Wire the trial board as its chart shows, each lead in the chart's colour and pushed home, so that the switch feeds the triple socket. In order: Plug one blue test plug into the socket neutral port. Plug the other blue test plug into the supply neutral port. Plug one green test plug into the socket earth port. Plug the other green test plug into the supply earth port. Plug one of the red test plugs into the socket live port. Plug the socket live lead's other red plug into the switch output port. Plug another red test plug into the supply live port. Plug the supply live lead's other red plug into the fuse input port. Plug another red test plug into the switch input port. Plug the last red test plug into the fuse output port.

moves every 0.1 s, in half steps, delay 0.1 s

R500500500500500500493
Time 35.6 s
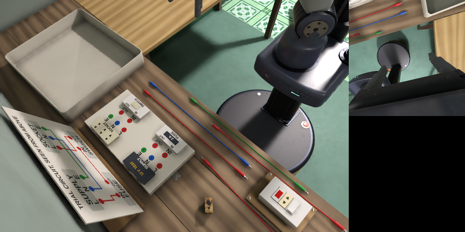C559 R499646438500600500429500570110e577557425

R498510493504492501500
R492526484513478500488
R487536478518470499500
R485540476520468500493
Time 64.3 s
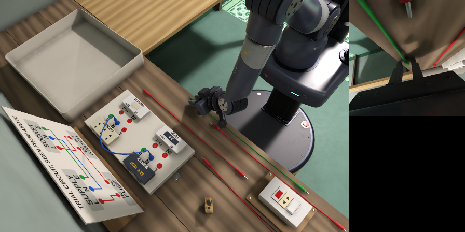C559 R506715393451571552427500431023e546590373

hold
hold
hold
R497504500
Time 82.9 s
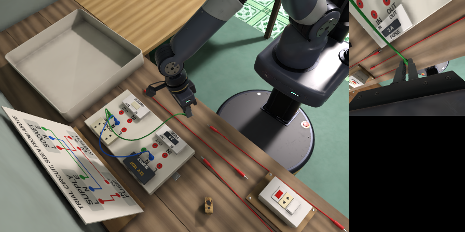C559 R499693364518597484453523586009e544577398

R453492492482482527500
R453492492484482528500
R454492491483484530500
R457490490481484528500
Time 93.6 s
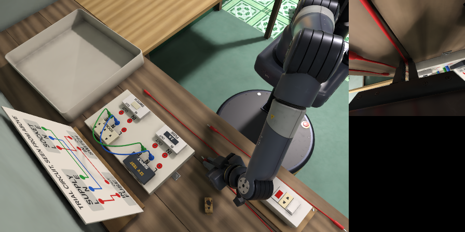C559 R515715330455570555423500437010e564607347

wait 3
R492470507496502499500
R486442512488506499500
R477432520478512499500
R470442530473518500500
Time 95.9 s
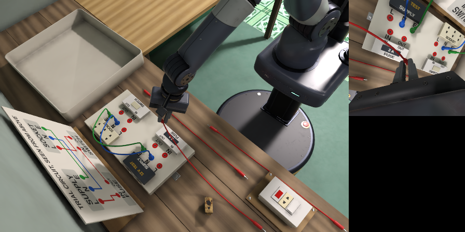C559 R478692359472595488404473510010e547576394

R456492535467518500500
R456492535467520500500
R455492533468520499500
R453492532467520497500
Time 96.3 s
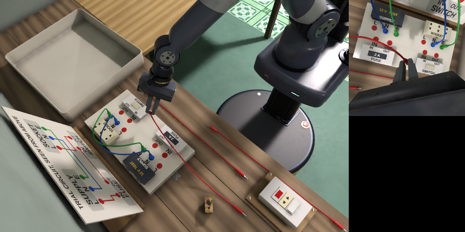C559 R468690366469590469407478530010e542576403

R452490531466518499500
R452492524467518500500
R447502497470518500500
R440514467473518500500
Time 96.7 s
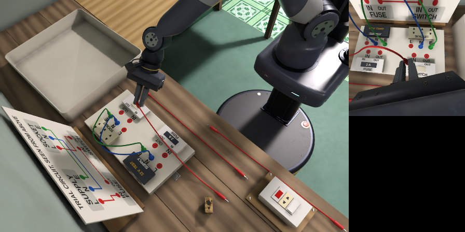C559 R457689373464581453413489547010e536580411

R441522443476516499500
R451524435480512500500
R469522454
R489518482496502502500
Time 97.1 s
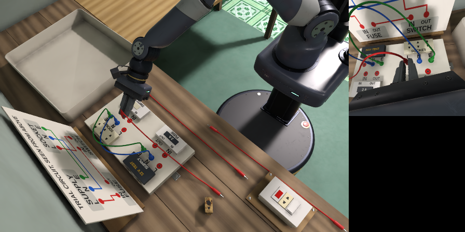C559 R444693363459572444419499558010e528591408

hold
R503502500
hold
hold
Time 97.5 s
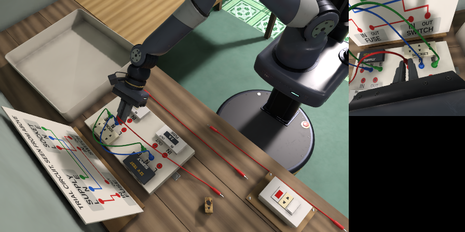C559 R443696361458571443419500559010e526594406

hold
hold
R503498500
hold
R503498500
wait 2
R502518501
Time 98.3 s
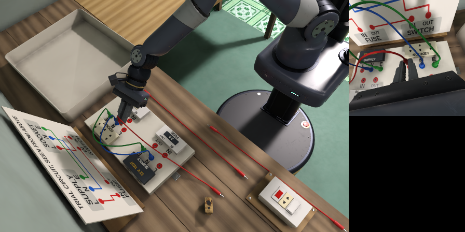C559 R443696360458571443419500559010e526594406

R502536501
R502534501
R502520501
R502514501
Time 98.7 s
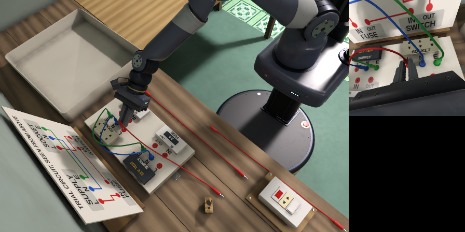C559 R443703360458571443419500559010e524597406

R502510501
R503506500
hold
hold
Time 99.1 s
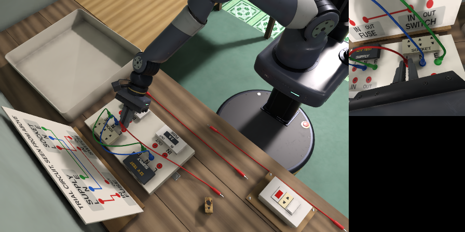C559 R443704360458570443419500559010e523599406

R502510501
R502520501
R502526501
R503526500
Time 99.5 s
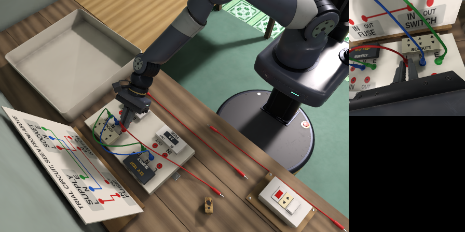C559 R443706360458570442419500559010e522600405

R503526500
R503518500502500497500
hold
hold
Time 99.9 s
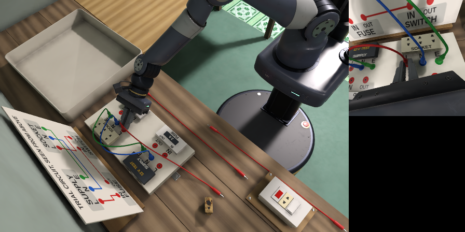C559 R443707360457569442419500559010e521601405

R504506501
R504498501
R504494501
hold
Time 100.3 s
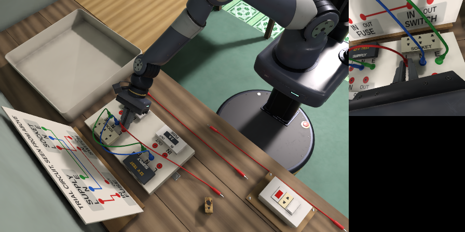C559 R443707360458570443419500559010e522600405

hold
R502496501
R502498501500500500514
hold
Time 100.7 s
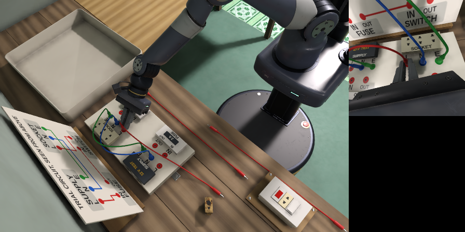C559 R443707360458571443419500559010e522600405

hold
hold
hold
hold
hold
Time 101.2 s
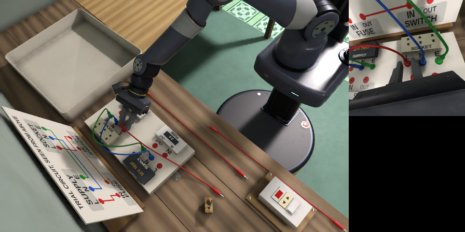C559 R443707360458571443419500559024e522600405

hold
R522470527498502499500
R543442555499504494500
R551436569501510486500
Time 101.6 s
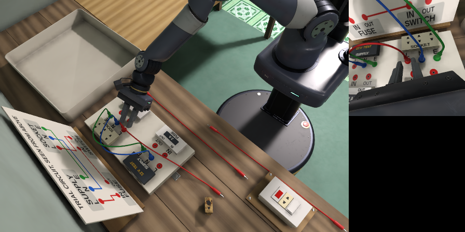C559 R446703364458571443420501560024e523598407

R551456566501518476500
R550470553500522473500
R549480532502522471500
R544490501501524468500
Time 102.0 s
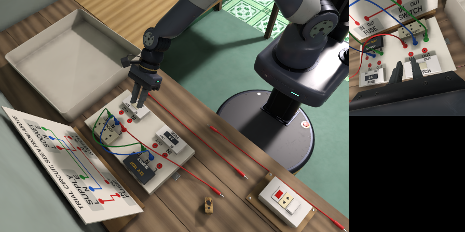C559 R457694376463577449430513570024e532584413

R540500477501524468500
R537506465500522470500
R535506461500522470500
R536508459500524470500
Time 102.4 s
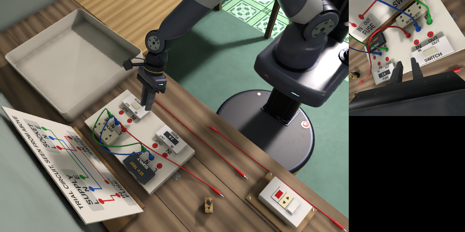C559 R465694371473585454448527581024e536581410

R537508458502524471500
R537506458502522471500
R537506458500524470500
R537506458500524470500
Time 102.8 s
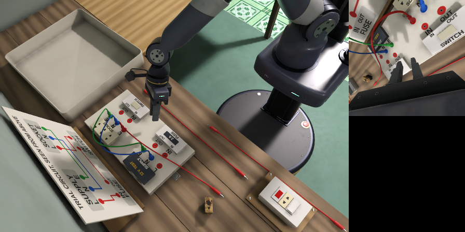C559 R472696362485590459469535588024e537581404

R537506458500524470500
R537504458500522470500
R536506459499522472500
R535506457500524473500
